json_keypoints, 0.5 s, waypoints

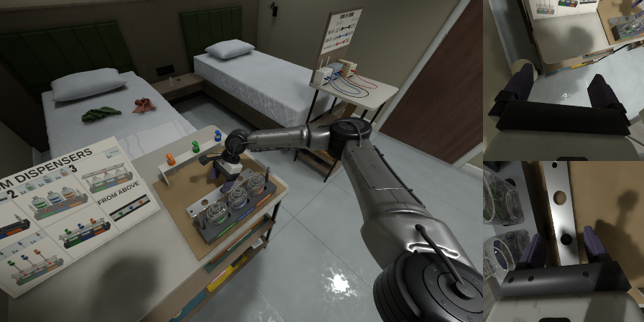R 529 -306 82, 7 49 -87, 99 -15 0, 64. L 335 398 327, 61 -48 -63, -57 -82 7, 94. Base. Head -49 47. Camera 212 -60 624, 44 -51 -74, -76 -65 0
{"right": {"points": [520.4, -364.7, 186.1, 487.6, -299.3, 82.1, 570.9, -312.4, 81.8]}, "left": {"points": [261.9, 455.6, 402.9, 303.0, 351.7, 331.0, 367.6, 445.3, 323.0]}, "base": [0.0, 0.0, 0.000], "head": [-0.857, 0.826]}

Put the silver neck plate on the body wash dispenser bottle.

{"right": {"points": [519.6, -364.7, 134.2, 487.1, -299.3, 30.1, 570.4, -312.5, 30.0]}, "left": {"points": [262.0, 455.5, 402.9, 303.1, 351.6, 331.1, 367.7, 445.2, 323.1]}, "base": [-0.1, -0.3, 0.000]}
